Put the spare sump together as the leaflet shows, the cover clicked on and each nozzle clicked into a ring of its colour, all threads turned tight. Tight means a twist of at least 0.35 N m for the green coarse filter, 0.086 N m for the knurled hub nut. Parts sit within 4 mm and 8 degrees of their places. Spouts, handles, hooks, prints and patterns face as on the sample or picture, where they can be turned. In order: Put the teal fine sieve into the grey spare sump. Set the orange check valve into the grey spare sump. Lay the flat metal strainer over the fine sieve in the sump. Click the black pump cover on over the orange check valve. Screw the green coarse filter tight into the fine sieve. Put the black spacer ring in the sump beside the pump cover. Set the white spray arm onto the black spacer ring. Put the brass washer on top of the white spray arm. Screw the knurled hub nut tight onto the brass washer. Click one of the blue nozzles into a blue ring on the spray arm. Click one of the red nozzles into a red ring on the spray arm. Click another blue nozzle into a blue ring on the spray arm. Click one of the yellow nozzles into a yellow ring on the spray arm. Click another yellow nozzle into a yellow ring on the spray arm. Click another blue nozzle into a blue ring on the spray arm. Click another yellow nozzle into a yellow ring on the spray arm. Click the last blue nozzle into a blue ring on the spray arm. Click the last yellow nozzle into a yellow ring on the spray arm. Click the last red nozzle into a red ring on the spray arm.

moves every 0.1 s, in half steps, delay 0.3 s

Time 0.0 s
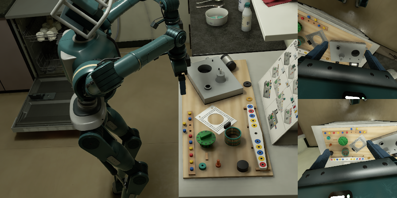C542 R503724519501600499486501599110e446668471 L501730596501600500486501599110e470688664

hold
B501499498
B502495494
B504490488
B506485482
B508480476
B510476470
B512472466
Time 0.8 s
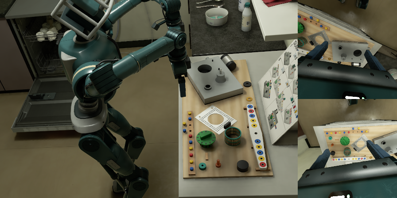C542 R503724512501600499490501599110e444668466 L504730589501600499490501599110e475688658

B513469462
B513466459
B513465456
B514463455
B515463455
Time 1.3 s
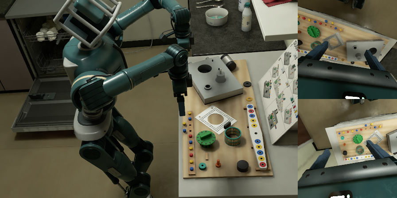C542 R501724483500600499503501600110e436668446 L512730560501600499503501600110e493688632

B515462454
B514463455
B514465457
B513468460
B512470463
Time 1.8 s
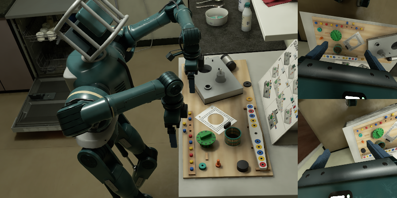C542 R492724447500600499520501598110e422668422 L517730521500600499520500598110e510688595

B511473467
B509477472
B507482477
B506486483
B504491489
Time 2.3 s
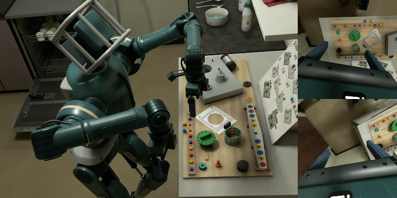C542 R482724421500600499533501594110e409668405 L516730490501600500533500594110e519688565

B502496495
hold
hold
L501502502
L514510501498496501500
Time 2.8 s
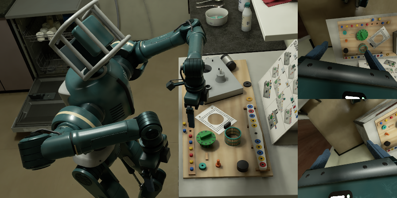C542 R478724414500600499537501593110e405668400 L515730482501600499537500593110e521688556

L538526507497486503500e513528518
L567548519494476502500e522554529
L591574532494466502500e527576543
L603594549495460504500e523584554
L604612566498456501500e517592559
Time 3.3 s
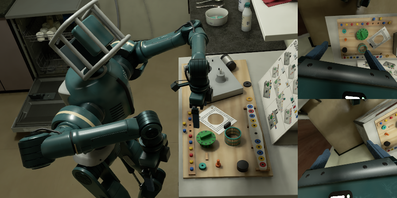C542 R478724414500600499537501593110e405668401 L523736484499600497528503596110e523694560

L596618578503456500500e508588559
L582614586507458499500e501576560
L561598580509466498500e495560549
L539572561506478498500e493546538
L520540536504488499500
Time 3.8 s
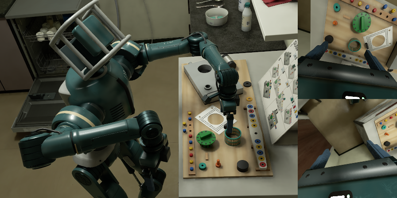C542 R478724414500600499537501593110e405668401 L549765503499600497488503599110e527717575

L506512513
hold
hold
hold
hold
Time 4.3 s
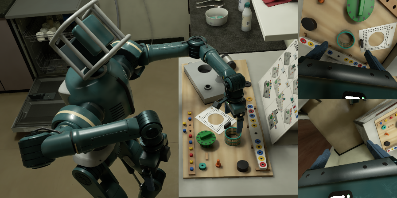C542 R478724414500600499537501593110e405668400 L555775512500600500477500597110e526723581

hold
L500500497
hold
L499500498
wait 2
L503524497499484498479
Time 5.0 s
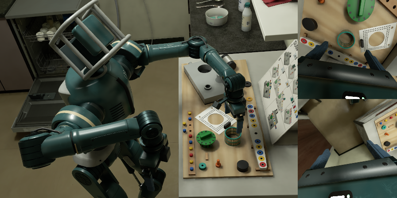C542 R478724414500600499537501593110e405668400 L555775511500600500477500597110e526723580

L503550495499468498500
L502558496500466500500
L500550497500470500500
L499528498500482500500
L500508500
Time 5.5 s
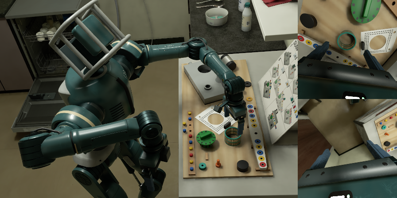C542 R478724414500600499537501593110e405668400 L555782510500600500463500593096e526727580

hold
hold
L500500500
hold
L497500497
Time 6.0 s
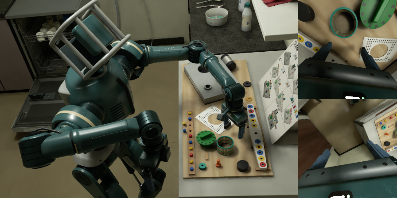C542 R478724414500600499537501593110e405668400 L555787510500600500453500588089e525729579

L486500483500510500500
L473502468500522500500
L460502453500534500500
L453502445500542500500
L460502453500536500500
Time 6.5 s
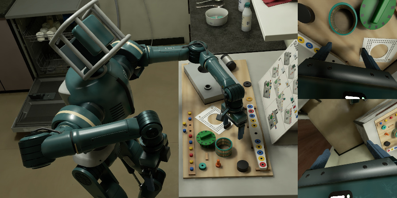C542 R478724414500600499537501593110e405668400 L553787508500600500458500591089e526729577

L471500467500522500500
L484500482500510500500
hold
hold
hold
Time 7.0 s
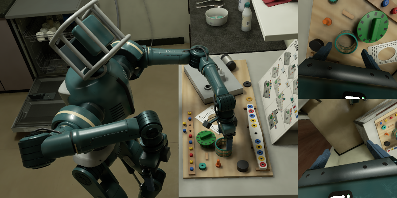C542 R478724414500600499537501593110e405668400 L543787496501600500485500599089e526729569

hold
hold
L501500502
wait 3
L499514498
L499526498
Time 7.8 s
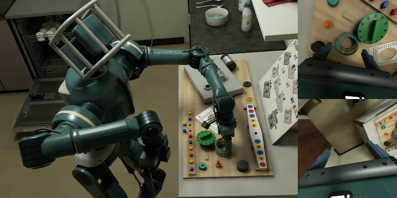C542 R478724414500600499537501593110e405668400 L543787496500600500485500599089e526729569

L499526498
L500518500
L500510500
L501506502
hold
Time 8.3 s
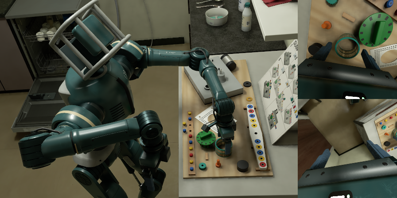C542 R478724414500600499537501593110e405668400 L543792496500600500485500599089e526732569

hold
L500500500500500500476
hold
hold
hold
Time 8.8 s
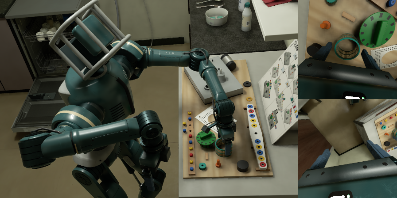C542 R478724414500600499537501593110e405668400 L543793496500600500485500599087e526732569

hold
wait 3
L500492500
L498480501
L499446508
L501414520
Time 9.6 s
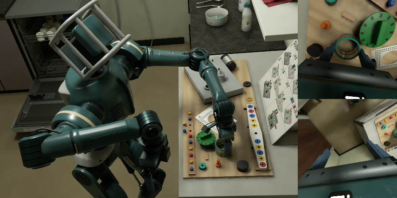C542 R478724414500600499537501593110e405668400 L543792496500600500485500599069e526732569

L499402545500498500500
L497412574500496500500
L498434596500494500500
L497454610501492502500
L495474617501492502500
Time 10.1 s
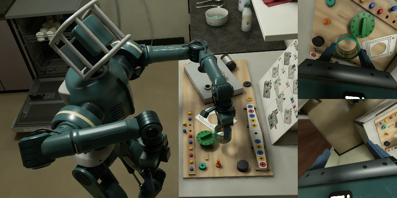C542 R478724414500600499537501593110e405668400 L543772506501600499484501599069e526723579

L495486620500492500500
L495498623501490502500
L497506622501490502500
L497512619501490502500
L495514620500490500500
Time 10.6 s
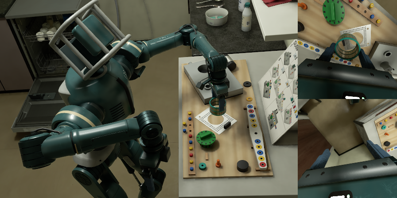C542 R478724414500600499537501593110e405668400 L542765537501600499476501597069e515720608

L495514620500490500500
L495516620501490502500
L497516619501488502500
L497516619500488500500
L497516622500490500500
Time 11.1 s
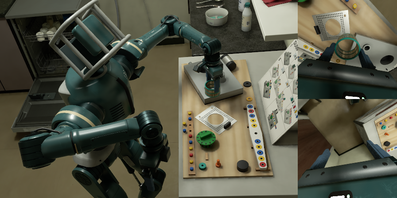C542 R478724414500600499537501593110e405668400 L540769570501600499467501594069e494719630

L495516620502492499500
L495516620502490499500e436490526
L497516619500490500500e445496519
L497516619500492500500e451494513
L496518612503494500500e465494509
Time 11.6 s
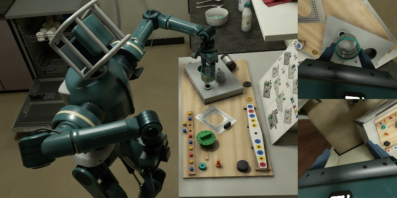C542 R478724414500600499537501593110e405668400 L539773603501600499458501591069e474715641

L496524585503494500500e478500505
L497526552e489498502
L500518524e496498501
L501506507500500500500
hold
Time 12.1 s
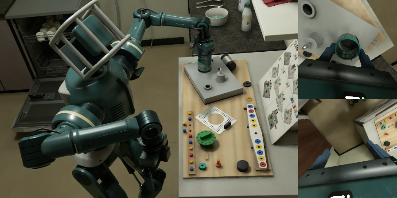C542 R478724414500600499537501593110e405668401 L538779629501600500453500588069e465715643

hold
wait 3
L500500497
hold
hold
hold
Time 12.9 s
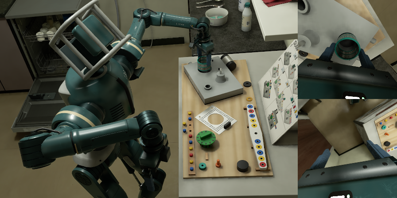C542 R478724414500600499537501593110e405668401 L538780630501600500453500588069e465715643

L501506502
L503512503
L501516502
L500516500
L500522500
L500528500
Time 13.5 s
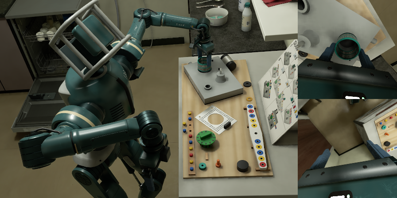C542 R478724414500600499537501593110e405668401 L539782630501600500453500588069e466715643

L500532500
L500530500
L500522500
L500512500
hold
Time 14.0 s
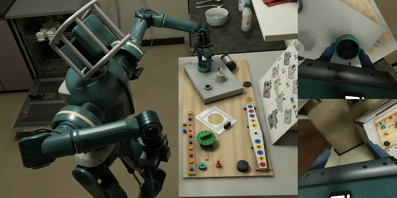C542 R478724414500600499537501593110e405668401 L539789630501600500453500588069e467715642

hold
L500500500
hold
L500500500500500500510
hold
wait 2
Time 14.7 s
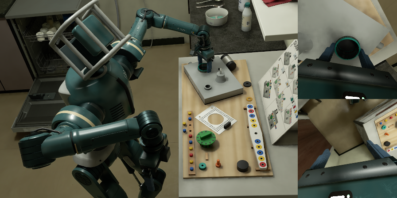C542 R478724414500600499537501593110e405668400 L539791630501600500453500588069e468715642

L500498500
L500486500
L500470494500500500460
L500464466500500500460
L497466432500500500460
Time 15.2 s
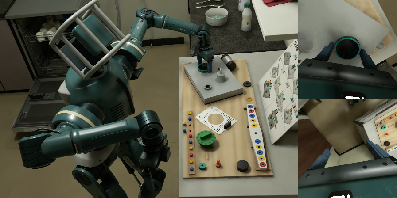C542 R478724414500600499537501593110e405668401 L539790630501600500453500588079e467715642

L496480400500500500460
L498494381500500500464
L497500374
L495502372
L497502371
